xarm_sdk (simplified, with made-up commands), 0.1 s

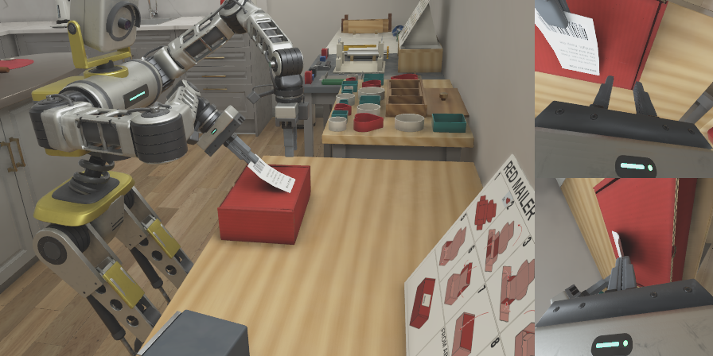R 401 -37 144, 71 3 -71, -70 -3 -71, 0. L 474 55 140, 0 0 -100, -4 100 0, 36. Base. Camera 735 -1075 570, -25 88 -40, 97 25 -5
right.set_servo_cartesian([401.5, -37.4, 143.6, -134.8, 0.0, -87.6])
right.set_gripper_position(0)
left.set_servo_cartesian([473.7, 54.8, 139.7, 179.9, 0.1, -177.6])
left.set_gripper_position(278)
base.move(0.0, 0.0, 0.0)

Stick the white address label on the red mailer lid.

right.set_servo_cartesian([392.1, -38.3, 126.6, -134.9, 0.0, -87.6])
right.set_gripper_position(3)
left.set_servo_cartesian([474.8, 4.0, 127.7, 179.9, 0.1, -177.4])
base.move(0.0, -0.1, 0.0)
